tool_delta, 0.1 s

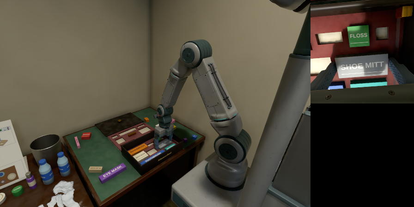R 61 610 780, 0 100 0, 76 0 65, 101. Base. Camera 638, 1 41 91, 100 -2 0

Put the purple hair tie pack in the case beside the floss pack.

R500500497500500500508 B500500500
